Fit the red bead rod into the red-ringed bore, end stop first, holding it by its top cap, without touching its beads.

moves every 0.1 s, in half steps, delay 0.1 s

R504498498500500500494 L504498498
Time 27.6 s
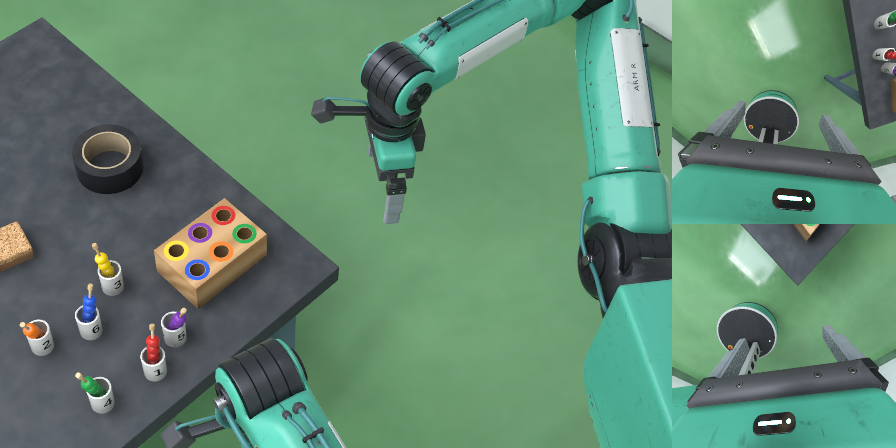C554 R533804485501600500483500599110e606755543 L496798375500600500483499599110e550757300

R490502494498500501500
R469508486496500502488
R444516481495500503500
R422524473493500504489
R414528469491500504500
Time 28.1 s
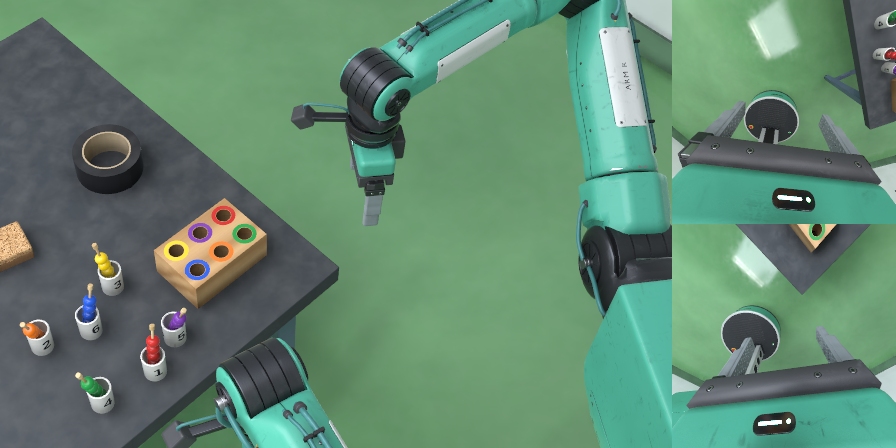C554 R524807482500600497483503599082e601752541 L496798375500600500483500599110e550757300

R411528468489502505488
R411526468487502506500
R414524469489500505489
R411526468489500505500
R408526467490500507488
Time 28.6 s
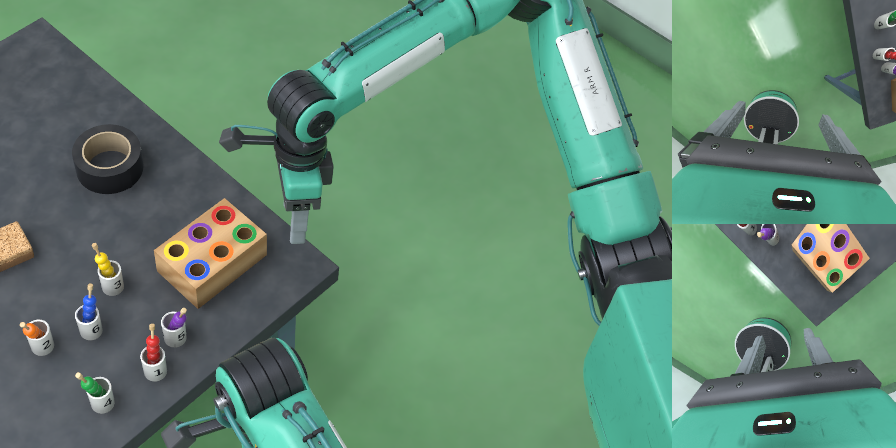C554 R498816473497599487484512598058e578746530 L496798376500600500483500599110e550757300

R409526469490500507500
R411524468489502505489
R413526467487502506500
R413528467487500506495
R413532467489500505500
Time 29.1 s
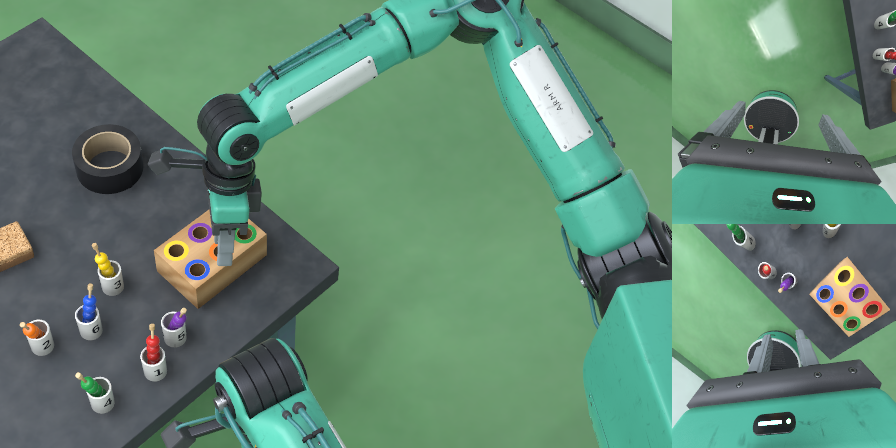C554 R476824466493597478484520597030e562747521 L496798375500600500483500599110e550757300

R416536465490502507500
R428540466492502506500
R441540471492500506500
R460534477493500504500
R476528483495500503500
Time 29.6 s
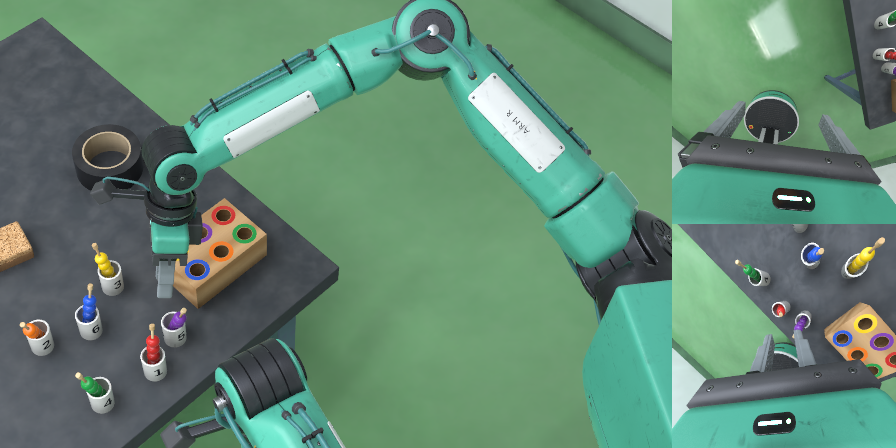C554 R456835458490595471483528595030e546755511 L496798375500600500483500599110e550757300

R488518488497500504500
R496512491497502504500
R500504496
R503502496
hold
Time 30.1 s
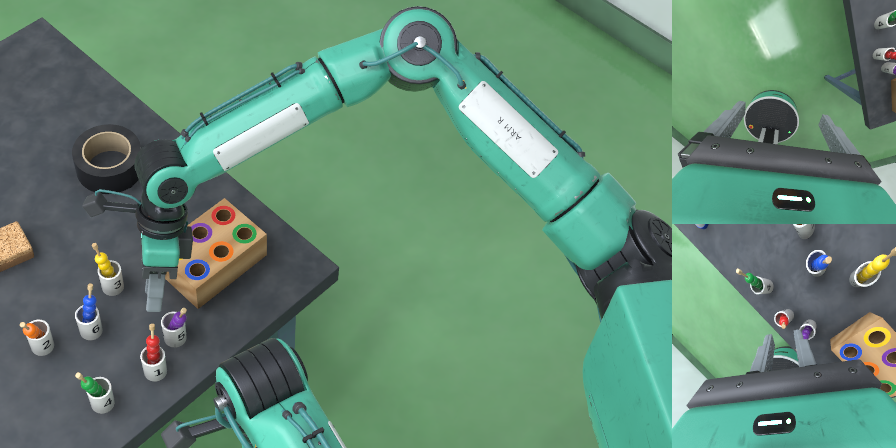C554 R453839456488594468483530594030e542759509 L496798375500600500483500599110e550757300

hold
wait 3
R504494498
R505494497
hold
hold
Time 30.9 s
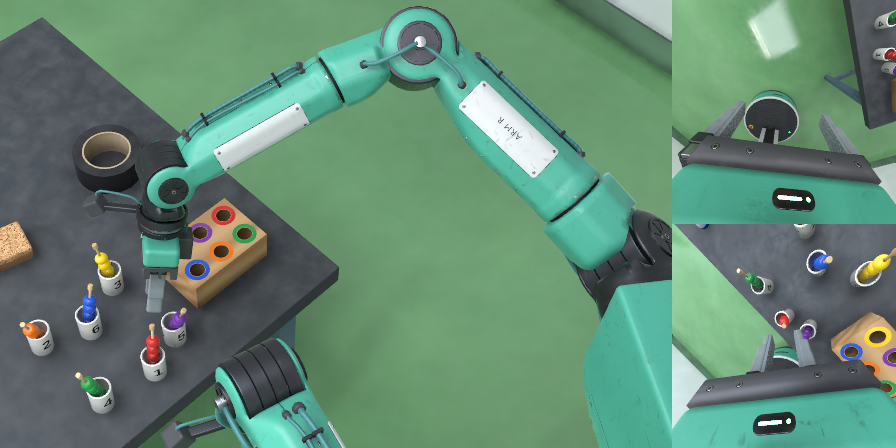C554 R453839455488594468483530594030e542759509 L496798375500600500483500599110e550757300

hold
R502512495
R501528488
R499540485
R498542483e477516480
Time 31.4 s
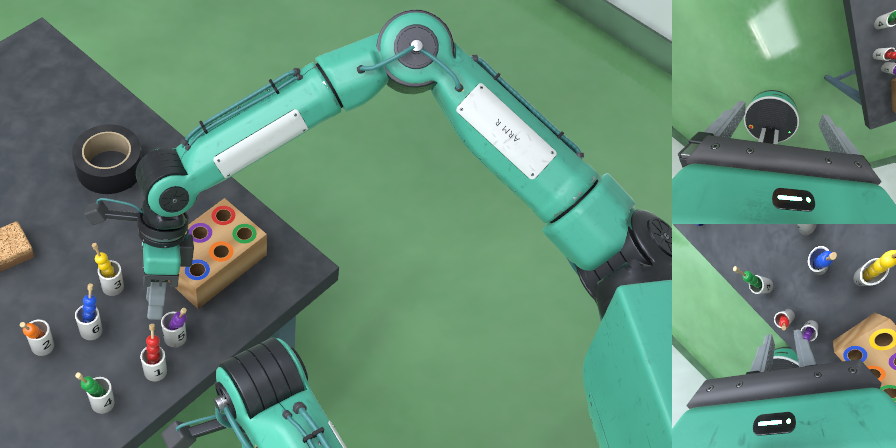C554 R453845454488594468483530594030e540761508 L496798375500600500483500599110e550757300

R499536485
R499524489
R501514493
R502506495
hold
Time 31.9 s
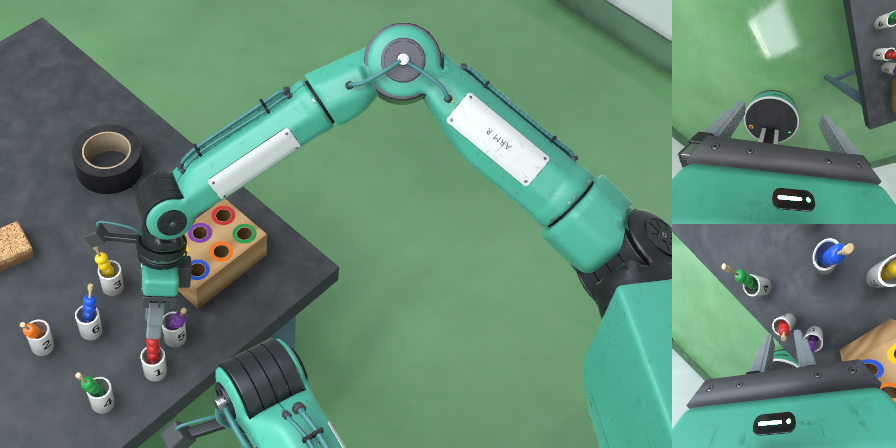C554 R453852451488594468483530594030e538763505 L496798376500600500483500599110e550757300

hold
R502496499500500500470
hold
hold
hold
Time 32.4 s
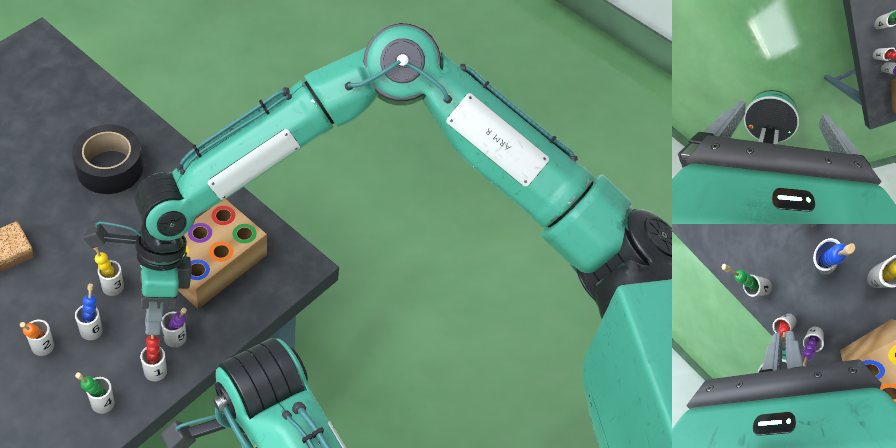C554 R452851451489594468483530594007e538763505 L496798375500600500483500599110e550757300

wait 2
R502490495509500500500
R502478490518500500500
R504460485526498498500e489472459
R504446485529500499500e491470458 L503498496
R502428486529500499500e493472463
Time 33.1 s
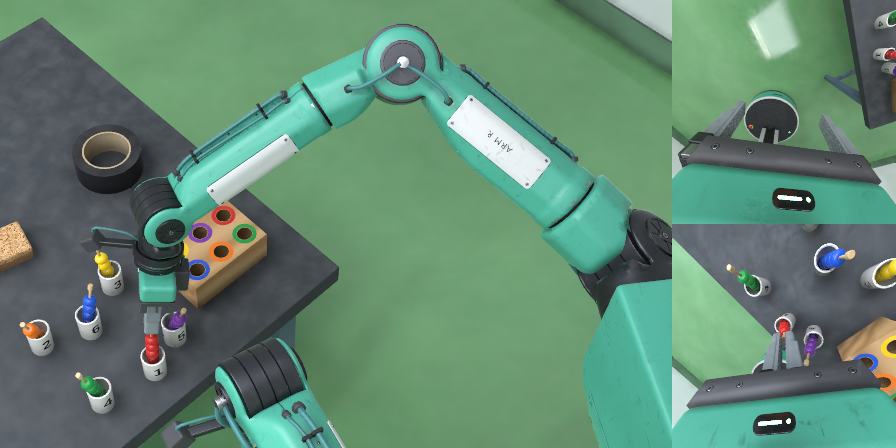C554 R452846449489598481483517597007e537756498 L496798375500600500483500599110e550757300

R504416489524500499500e496474469
R505410497515500499500e504484489
R511414513e513488509
R521436548
R531462581
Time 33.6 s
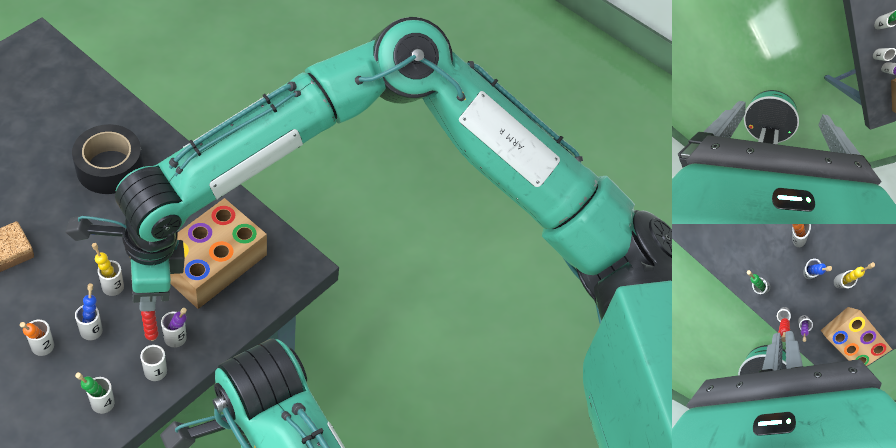C554 R453825450489599496483502599007e541750500 L496798375500600500483500599110e550757300

R537482598502500499500
R538494601
R536498601
R537498602502500499500
R538498601
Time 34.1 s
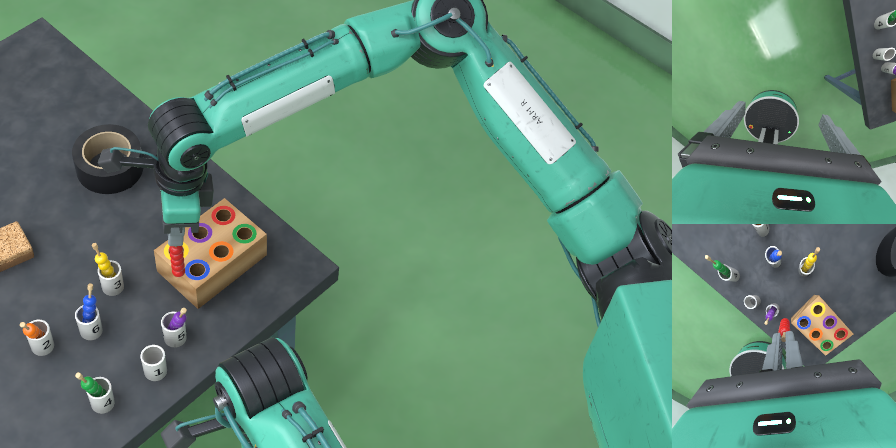C554 R462822477490599496483502599007e555753518 L496798375500600500483500599110e550757300

R538498601
R537502602502500499500
R535508599
R529524577503500501500
R522540554
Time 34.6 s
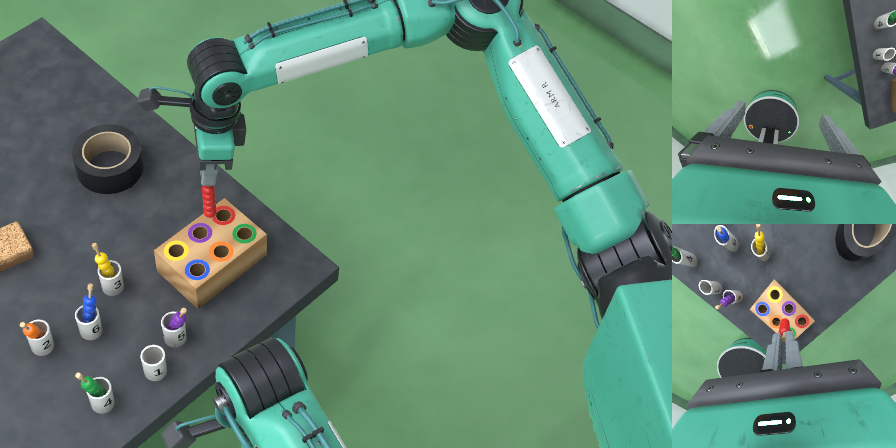C554 R471823504490599497483501599007e568760532 L496798376500600500483500599110e550757300

R512542530
R506536513502500499500
R504524503
R504512498
R504502498
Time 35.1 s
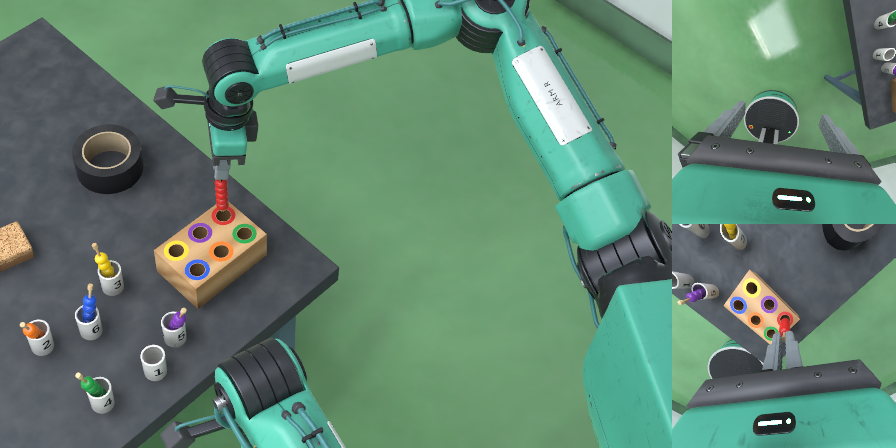C554 R473833510490599498483500598007e569764535 L496798375500600500483500599110e550757300

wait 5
R503498496
hold
hold
hold
R504506498
R504514498
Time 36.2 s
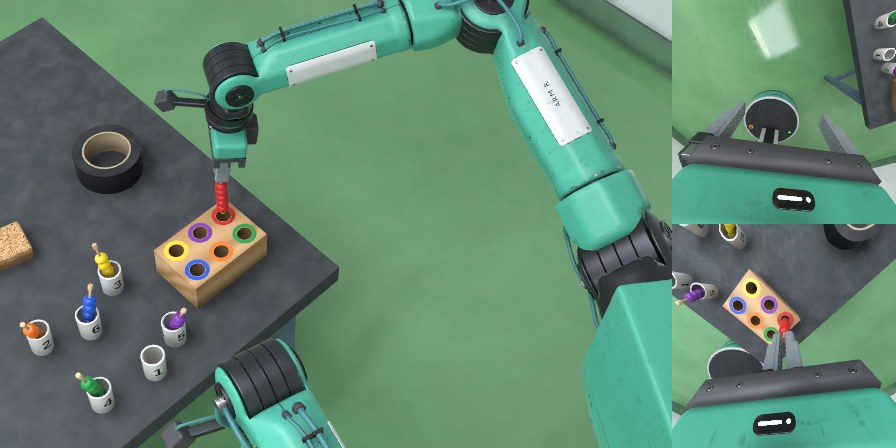C554 R474834510490599498482500598007e569764535 L496798375500600500483500599110e550757300

R503522501
R503526501
R504528498
R503528496
R502526499
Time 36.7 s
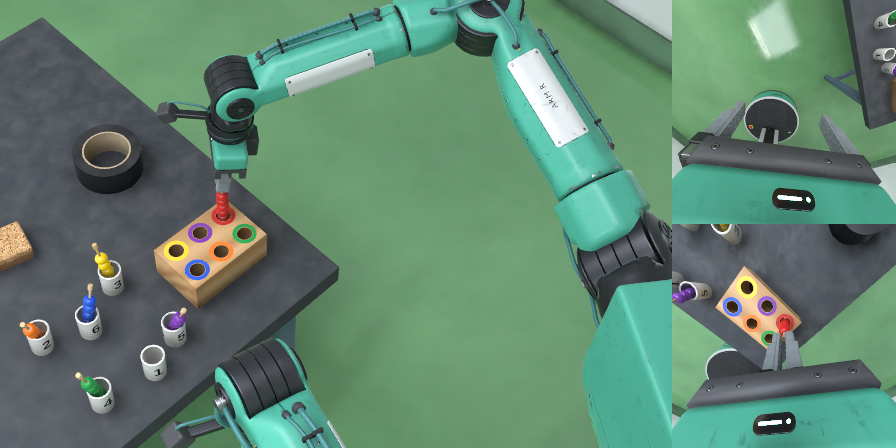C554 R474841510490599498482500598007e568766535 L496798375500600500483500599110e550757300

R502524499
R502522499499502503500
R504518498
R504512498
R504508498
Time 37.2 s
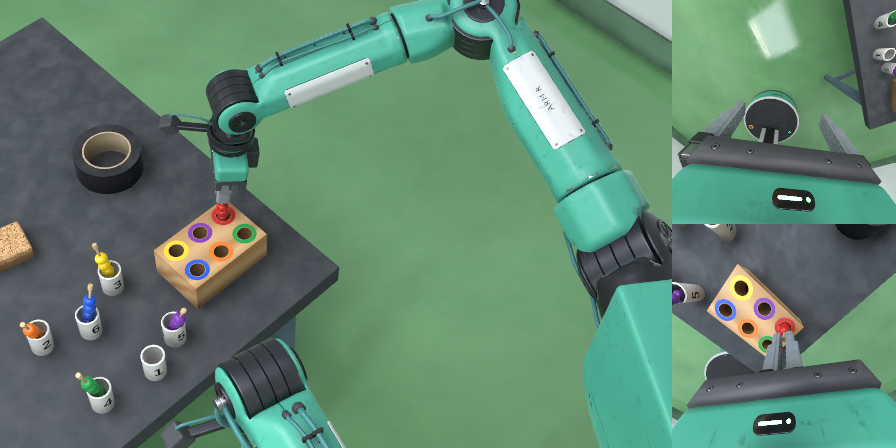C554 R474848510489599498483500599007e567768535 L496798376500600500483500599110e550757300

R502506499
R502502499
hold
R504500498
hold
hold
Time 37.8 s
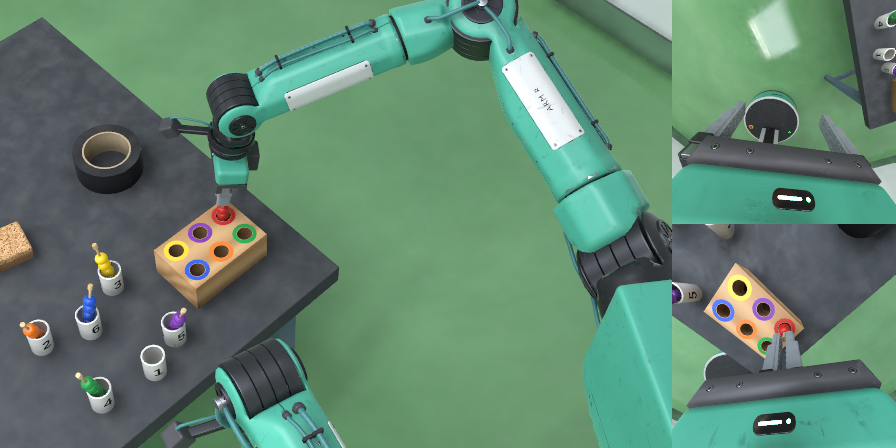C554 R474849510489599498483500599007e567769535 L496798375500600500483500599110e550757300

R502500499499500498523
hold
hold
hold
R505482497
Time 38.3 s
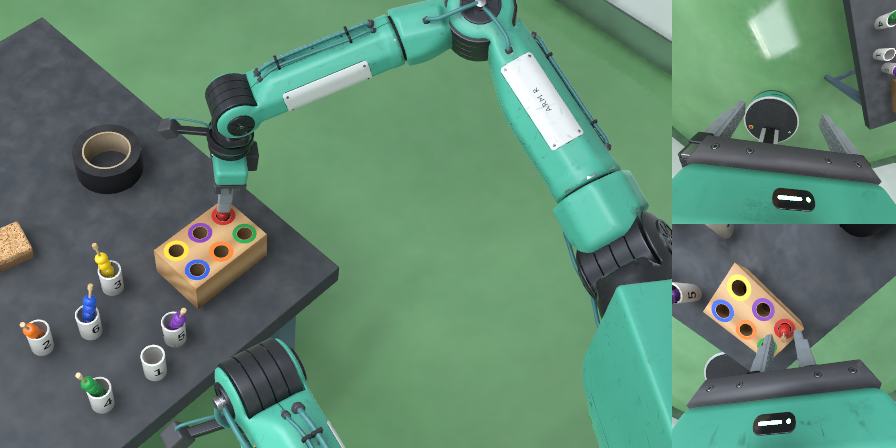C554 R474849510490599498483501599030e567769535 L496798375500600500483500599110e550757300

R505460497
R506434499
R509412500
R509410500
R506428499
